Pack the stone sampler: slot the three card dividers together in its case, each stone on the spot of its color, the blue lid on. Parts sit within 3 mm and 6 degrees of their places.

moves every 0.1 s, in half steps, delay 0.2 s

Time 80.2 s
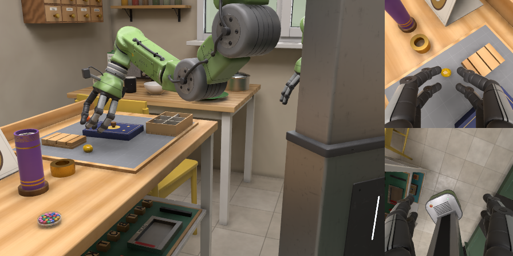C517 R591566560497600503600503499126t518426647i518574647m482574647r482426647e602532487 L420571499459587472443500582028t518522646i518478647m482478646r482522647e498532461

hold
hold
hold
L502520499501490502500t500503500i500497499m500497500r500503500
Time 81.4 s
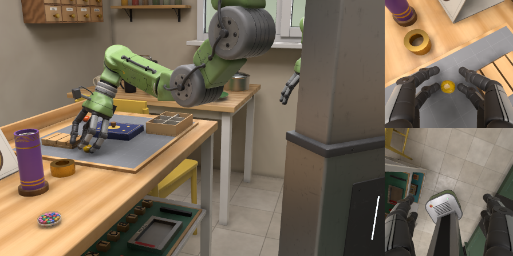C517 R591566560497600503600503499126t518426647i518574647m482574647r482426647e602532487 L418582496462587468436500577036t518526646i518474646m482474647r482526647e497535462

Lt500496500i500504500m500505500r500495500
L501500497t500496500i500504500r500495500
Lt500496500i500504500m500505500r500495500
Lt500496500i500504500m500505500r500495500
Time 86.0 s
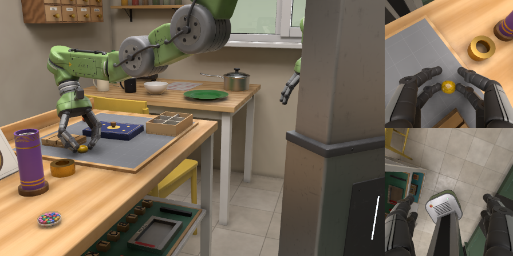C517 R591566560497600503600503499126t518426647i518574647m482574647r482426647e602532487 L419583493527586457416500446035t518526647i518475647m482476647r482523647e466520478

L502480499500526500500
L502482499500546500500
L498488501500560500500i500501500
L496492502500566500500t500499500
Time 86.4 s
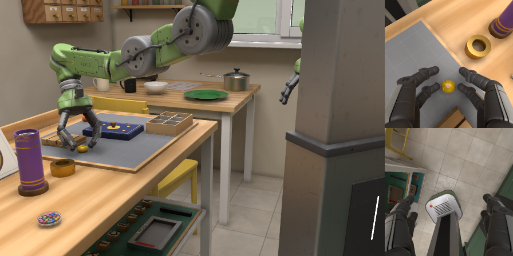C517 R590566560497600503600503499126t518426647i518574647m482574647r482426647e602532487 L418580493521587454409500458036t518526646i518474647m482475647r482526647e470520477

L496496500500568500500
L496500500500570500500
L496500500500568500500
L496500497500568500500
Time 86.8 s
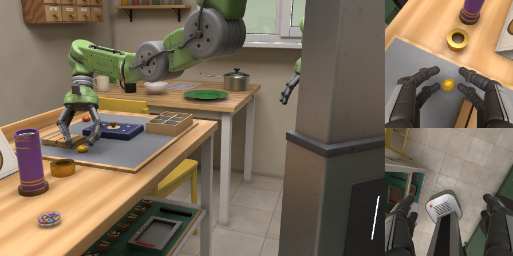C517 R591566560497600503600503499126t518426647i518574647m482574647r482426647e602532487 L416579494496587450400500507035t518525646i518475647m482475647r482525647e479525474

L496500497501568502500
L496502497501568502500
L495502498498568501500
L496506497498566501500
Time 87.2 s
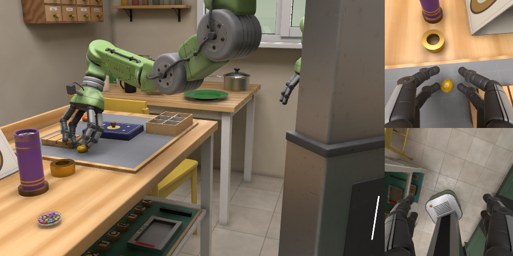C517 R591566560497600503600503499126t518426647i518574647m482574647r482426647e602532487 L415579494475587457414500551035t518525646i518475647m482475647r482525647e488530469

L498510496500560500500
L500514496503542501500
L501514497503524501500
L502508499500510500500
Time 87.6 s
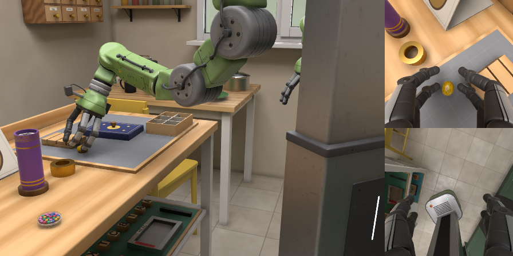C517 R591566560497600503600503499126t518426647i518574647m482574647r482426647e602532487 L413581494456587475451500587035t518525646i518475647m482475647r482525647e499535458

hold
Le504458495
Le504458495
hold
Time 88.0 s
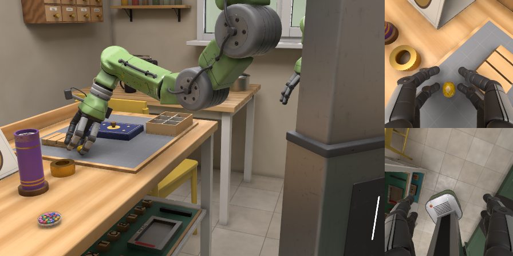C517 R591566560497600503600503499126t518426647i518574647m482574647r482426647e602532487 L413583494455587479458500591035t518525646i518475647m482475647r482525647e500536457

hold
Lt500498500i500504500m500503500r500497500
Lt500496500i500506500m500505500r500495500
Li500506500m500505500r500495500
Lt500496501i500506500m500505500r500495500
Lt500496501i500506500m500505500r500495500
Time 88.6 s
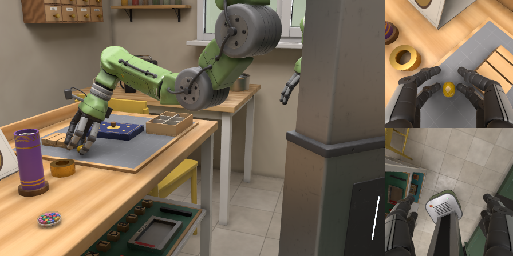C517 R591566560497600503600503499126t518426647i518574647m482574647r482426647e602532487 L413583494455587479457500591028t518522646i518479647m482478647r482522647e500536458

Lt500495500i500506500m500505500r500494500
Lt500494500i500506500m500501500r500499500
Lt500494499i500506499r500500499
L501500497t500494500i500506500m500500499
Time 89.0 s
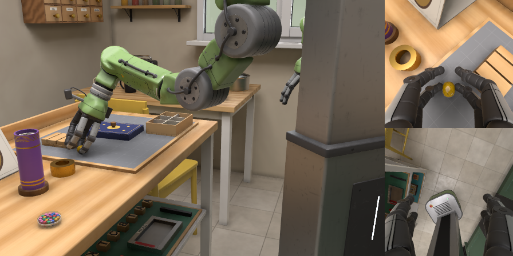C517 R591566560497600503600503499126t518426647i518574647m482574647r482426647e602532487 L413583494455587479457500591016t518517647i518485647m482481647r482519648e500536457

Lt500495500i500506500
Lt500495500i500505500
Lt500495500i500505500
Lt500499500i500502500m500501500
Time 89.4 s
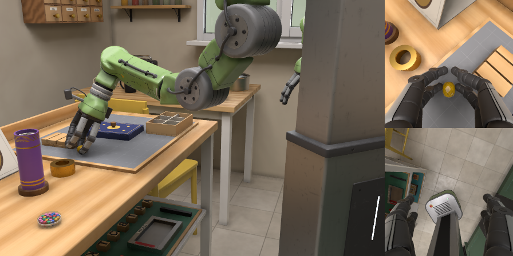C517 R591566560497600503600503499126t518426647i518574647m482574647r482426647e602532487 L413583494455587479457500591002t518510647i518492647m482481647r482520647e500536457

Lt500497498i500505497m500506498r500494498
hold
Lt500496498i500506497m500506498r500493498
Lm500506499
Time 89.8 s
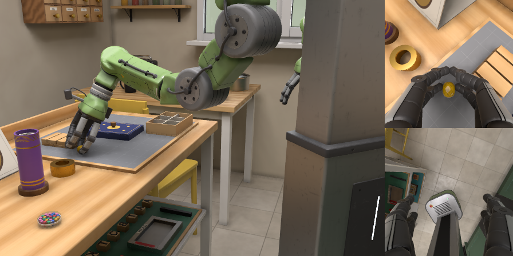C517 R591566560497600503600503499126t518426647i518574647m482574647r482426647e602532487 L413583494455587479457500590000t518508646i518495646m482482646r482519646e500536457

hold
Lr500494499
hold
hold
